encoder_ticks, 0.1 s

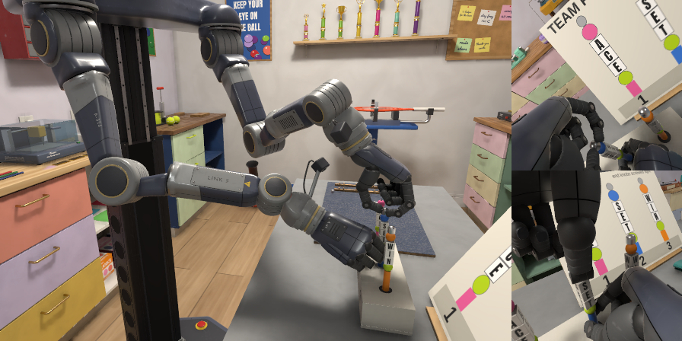R joints -7 30 -39 56 -29 -26 110, 632 87 77, 38 65 -66, 91 -40 14, 0, tips 15 36 124, 16 56 125, 6 45 63, -10 43 56, -22 41 51. L joints -12 43 -13 66 -19 -83 49, 630 91 157, 1 0 -100, -89 -45 -1, 0, tips 10 -36 106, 25 -54 108, 7 -45 78, -10 -41 70, -21 -39 63. Torso joints 667. Base. Camera 826 -493 412, -64 72 -28, 75 66 -2
1964,2386,1608,2684,1714,1755,3296,0,15,36,124,16,56,125,6,45,63,-10,43,56,-22,41,51,1906,2533,1900,2803,1827,1100,2604,0,10,-36,106,25,-54,108,7,-45,78,-10,-41,70,-21,-39,63,667,0,0,2048

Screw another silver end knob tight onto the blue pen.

1966,2384,1607,2687,1715,1755,3294,0,16,50,119,19,39,118,6,45,63,-10,43,56,-21,40,52,1907,2532,1900,2803,1827,1101,2604,1,6,-34,106,29,-58,108,7,-45,78,-10,-41,70,-21,-39,62,667,0,0,2048
